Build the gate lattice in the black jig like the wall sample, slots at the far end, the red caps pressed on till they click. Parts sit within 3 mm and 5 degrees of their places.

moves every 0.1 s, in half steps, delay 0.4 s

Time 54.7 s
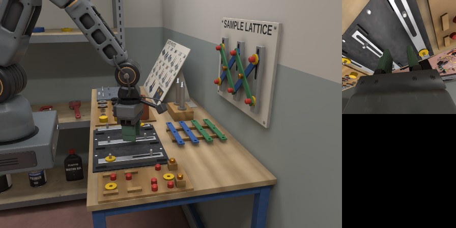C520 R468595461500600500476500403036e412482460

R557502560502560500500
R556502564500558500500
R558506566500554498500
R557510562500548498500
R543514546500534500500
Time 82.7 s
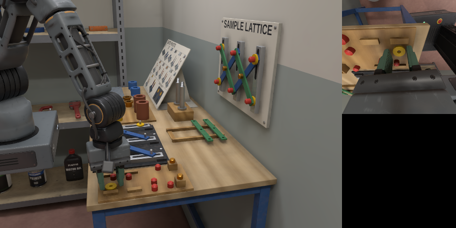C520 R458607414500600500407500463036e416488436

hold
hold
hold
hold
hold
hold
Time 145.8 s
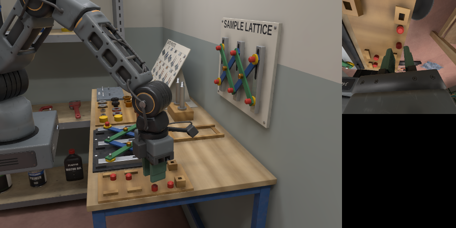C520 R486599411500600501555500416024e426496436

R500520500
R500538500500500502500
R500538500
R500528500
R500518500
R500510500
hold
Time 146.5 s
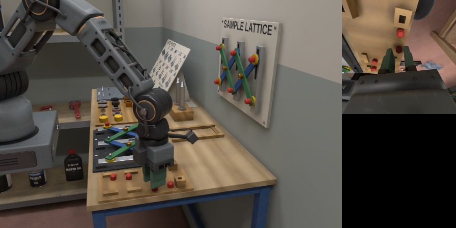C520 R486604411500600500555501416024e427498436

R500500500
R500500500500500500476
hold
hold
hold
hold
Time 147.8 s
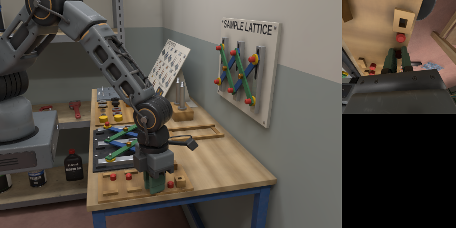C520 R486608411500600500555500416015e429500435

R486468583
R484490599
R483500605
R483500605
R483500605
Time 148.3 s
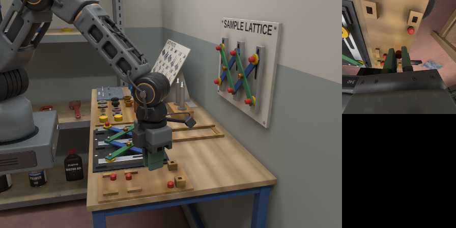C520 R484595420500600500555500416015e423492440

R483500605
R483500605
R483502605
R483506601
R485510591
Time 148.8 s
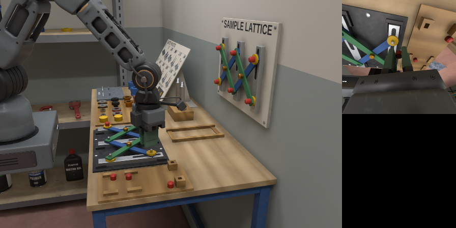C520 R479594449500600500555500416015e419487453

R489514569
R493516545
R496514522
R499508506
hold
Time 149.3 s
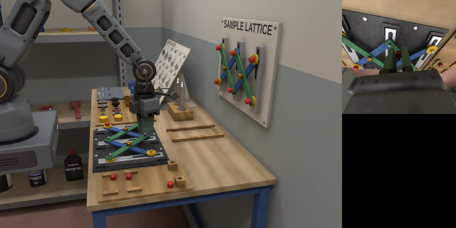C520 R475596476500600500555500416015e417485465

R500502498
hold
hold
hold
R502502500
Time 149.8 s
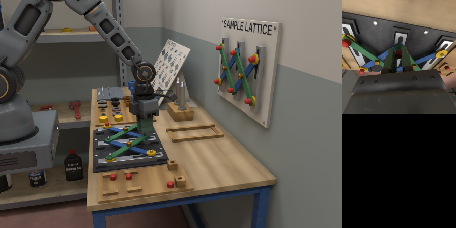C520 R474598480500600500555500416015e418486468

R502508500
R500512500
R500514500
R498514498
R500516498
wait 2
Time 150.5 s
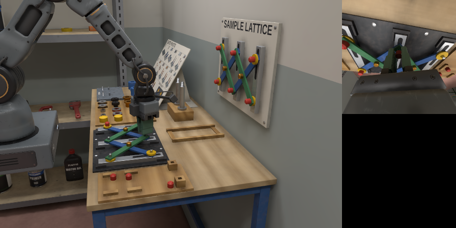C520 R474600480500600500555500416015e419487468

R500502500
hold
R500500498500500500510
R500500498500500500508
hold
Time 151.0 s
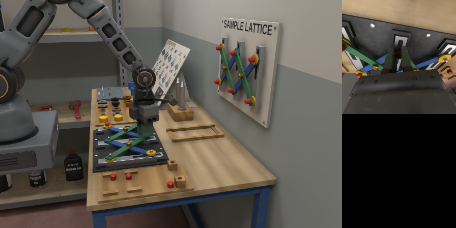C520 R474602480500600500555500416015e421488468

hold
R500500500
hold
hold
hold
R503476496
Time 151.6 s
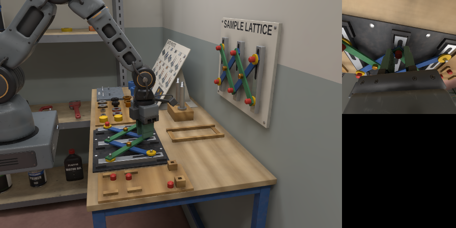C520 R474602480500600500555500416023e421488468

R504452488500502500500
R511458455500504500500
R523476423500504500500
R527490407500506500500
R526496405500508500500
R526500405498508500500
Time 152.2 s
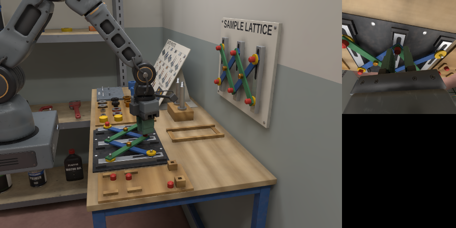C520 R475597479500600500554500416023e418486467

R528500405498508500500
R528500405500508500500
R528500405500508500500
R526502403498508500500
R526502405498508500500
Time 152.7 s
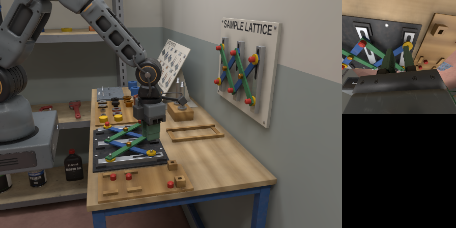C520 R481594454500600500549500413023e419487457

R525508411500506500500
R524514419500506500500
R518520440
R510520463498502498500
R505516483
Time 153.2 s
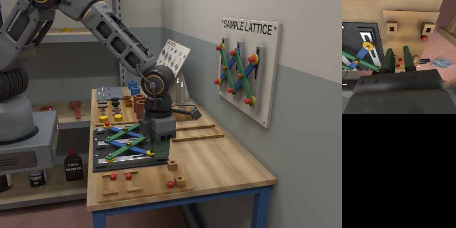C520 R489594428500600500542500409023e425492445

R503508494
hold
R500502502
hold
hold
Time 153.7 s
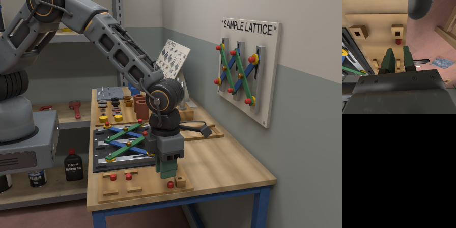C520 R493598413500600500539500408023e429499437

hold
R500518500500500502500
R500538500
R500540500
R498528500
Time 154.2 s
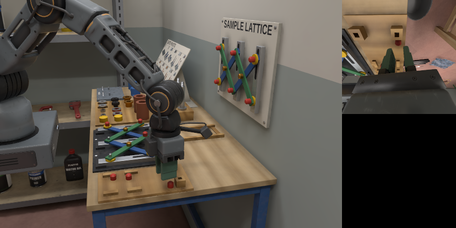C520 R493599413501600500539500408023e429499437

R498516500
R500510500
hold
hold
R500500500500500500477
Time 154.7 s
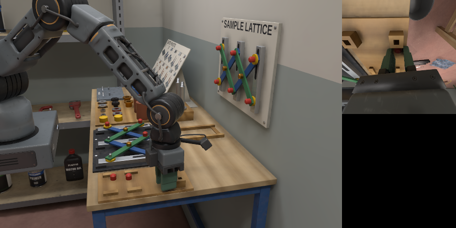C520 R493607413500600500539500408023e432503436

hold
hold
hold
hold
hold
hold
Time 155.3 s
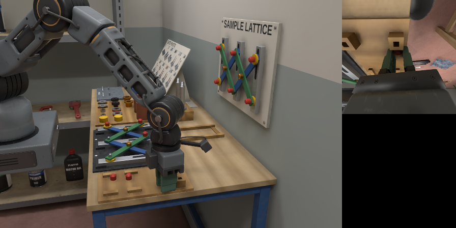C520 R493608413500600500539500408016e433504436

hold
R500474500
R497448504
R482438521
R465444539
R450464559
R440488571
R435500576
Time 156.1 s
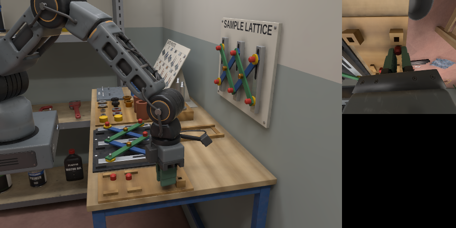C520 R493602413500600500539500408015e431500437

R433500576
R433500576
R434500578
R434500578500500500500
R435500576
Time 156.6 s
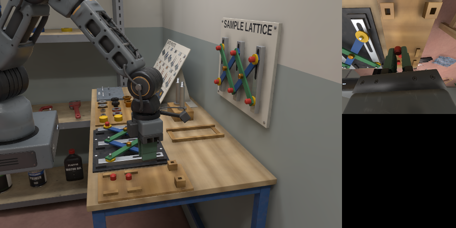C520 R479594430500600500539500408015e419487446

R435500576
R435502576
R437504573
R443508566
R457514552
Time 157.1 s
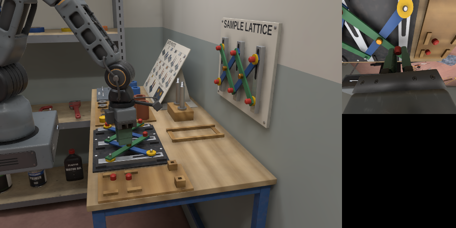C520 R460594451500600499539499408015e407479456

R472516534
R487514516
R497508504
R502504500
hold
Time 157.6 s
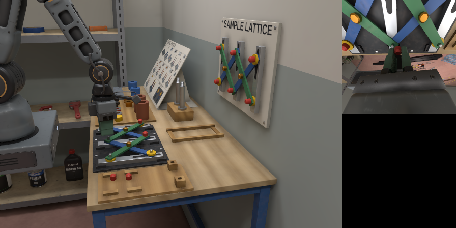C520 R444596470500600499539499408015e398476463

R500500500
hold
hold
R500504500
R500508500
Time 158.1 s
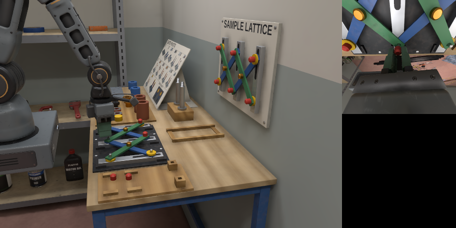C520 R442599472500600500539500408015e399477464

R500510500
R500512500
R500514500
R500512500
R500512500
hold
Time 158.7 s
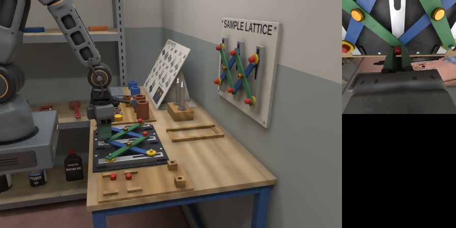C520 R442600472500600500539500408015e401477464

hold
R500500500502500500510
R500500500502500500508
hold
hold
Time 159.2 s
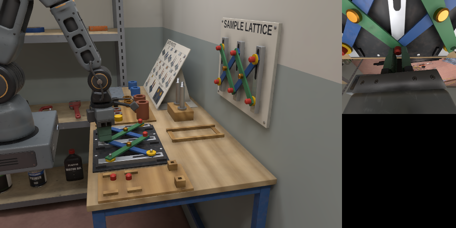C520 R442602472500600500539500408015e403478464

hold
hold
R506492503
R517476507
R517474507498500500477
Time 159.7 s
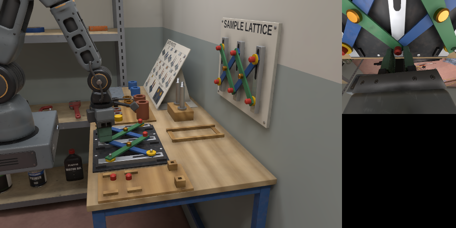C520 R442602472500600501539501408023e403478464

R510486504
hold
hold
hold
hold
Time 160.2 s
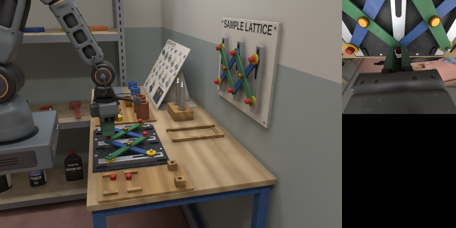C520 R445598473500600500539500408009e401477464

R500504500
R500512500
R500518500
R500518500
R500522500
hold
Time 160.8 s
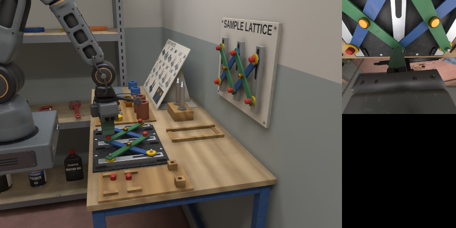C520 R445599473500600500539500408000e401477464

hold
R501496496
R506476487500494500500
R519468459502482500500
R530474428500468500524
R539488413500458500500
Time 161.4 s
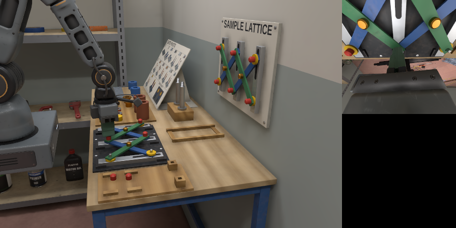C520 R445600473500600500539500408000e402478464

R537496413500452500500
R537500411498446500500
R539500411498444500500
R539500411498446500500
R539502411498448500500
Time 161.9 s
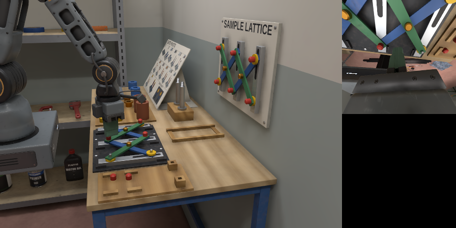C520 R451594459500600501558500419000e400477459

R536508415500452500500
R535516423500460500500
R526520443498474500500
R516520466498486500500
R507514483
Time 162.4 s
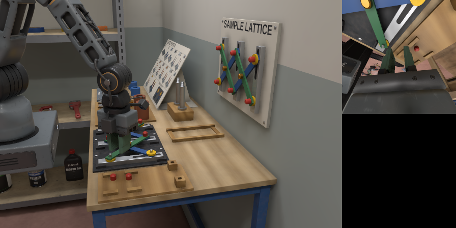C520 R461594435500600500591500458024e408481449

R503508494500498500500
R500504500
R500502502
hold
hold
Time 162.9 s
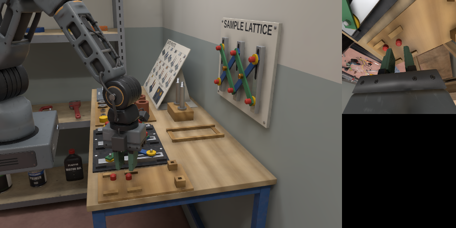C520 R467599421500600500598500479024e415486442

hold
R500520500500500498500
R500538500
R500538500
R500528500
R500518500
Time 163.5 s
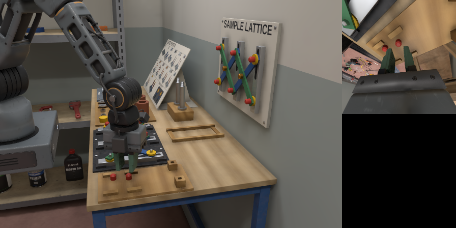C520 R467599421500600500598500479024e416486442

R502510500
hold
hold
R500500500500500500476
hold
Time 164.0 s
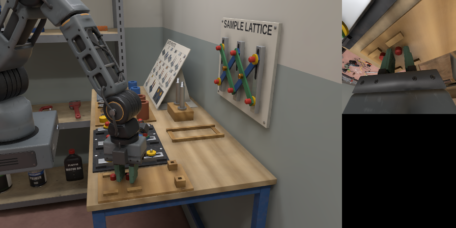C520 R467608421501600500598500479024e420490440

hold
hold
hold
hold
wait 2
R500472500
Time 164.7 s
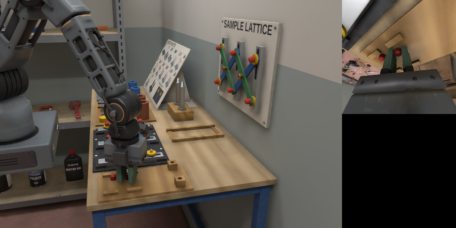C520 R468608421501600500598500479015e421490440

R501446504
R509438522500508500500
R517448541500518500500
R524468553500528500500
R525488557500534500500
R525500555500534500500
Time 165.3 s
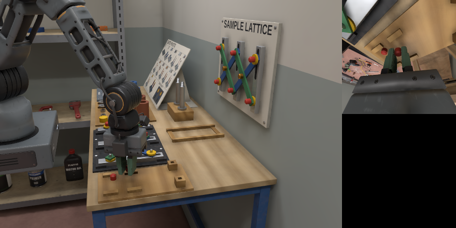C520 R468600422501600500598499478015e417487441

R523502555500534500500
R523506555502534500500
R524510553502530500500
R521512546500522500500
R515514535500516500500
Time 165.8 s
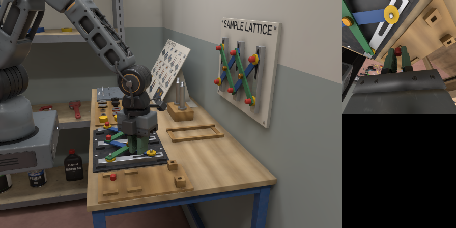C520 R474595437501600500587499451015e416485449

R509512518
R503508505
hold
R498502500
hold
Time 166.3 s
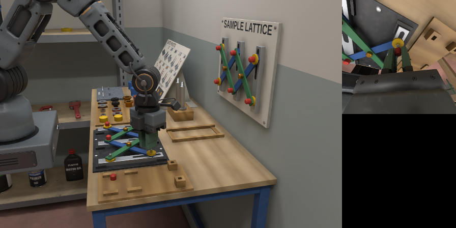C520 R480598449500600500574500433015e420487454

hold
hold
R500504500
R500508498
R500510498
R500512500
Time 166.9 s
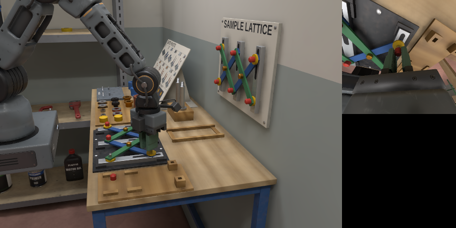C520 R480598449500600500574500433015e421488454

R500514502
R498514500
hold
R500502500
R500502500
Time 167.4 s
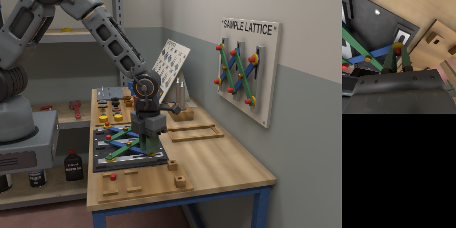C520 R480601449500600500574500433015e422489454

hold
R500502500500500500510
R500502500500500500508
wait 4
R502496502
R505482507
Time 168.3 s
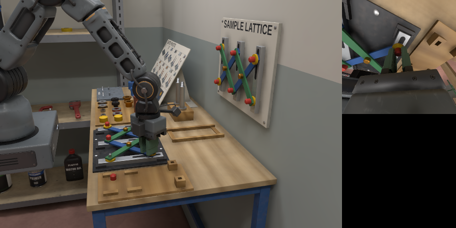C520 R480602449500600500574500433017e423490454

R509472510
R507480507
hold
hold
R500498500500500500477
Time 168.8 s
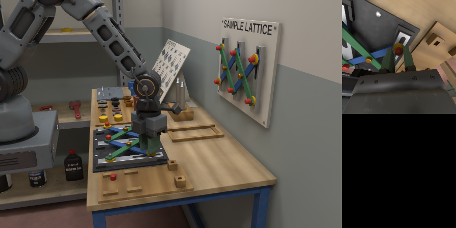C520 R480600450500600500574500433023e423489455

hold
hold
hold
hold
hold
R500502500
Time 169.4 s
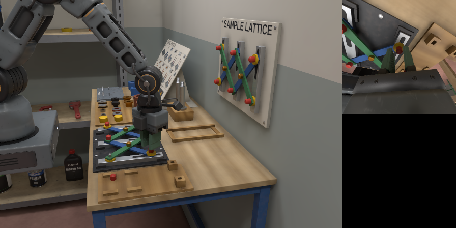C520 R481598451500600500574500433020e422488455

R500510500
R500518500
R500520500
R500526500
R500528500
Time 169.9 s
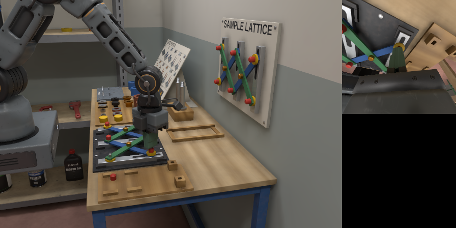C520 R481598451500600500574500433000e422488455

hold
hold
R498502498
R493480491500494502500
R475468466500474500500
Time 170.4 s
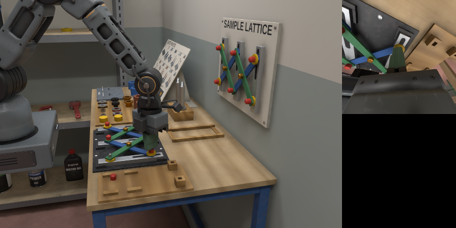C520 R481599451501600500574499433000e423489455

R457470442500454498524
R452486435500446500500
R455496440500442500500
R457500442500440500500
R457504442500440502500
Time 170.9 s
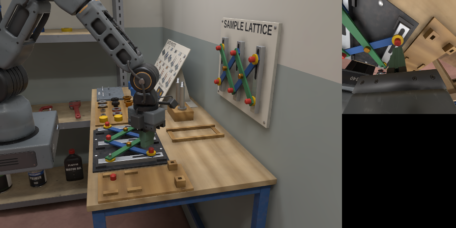C520 R477595446501600500583500444000e419487454

R457508442498442500500
R457514442498448500500
R467518454500462502500
R479520470500476500500
R490516486498488500500
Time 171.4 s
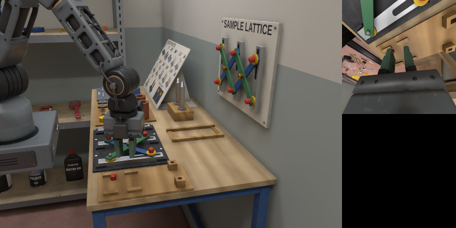C520 R465595429500600501600500497024e411483447

R497510495
hold
hold
hold
hold
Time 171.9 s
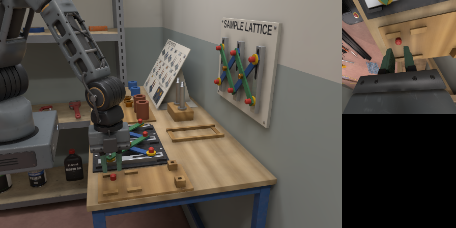C520 R458599420501600500597499523024e410483442

hold
R500520502
R502538502502500500500
R502538500
R500526500
R500516500
R500510500
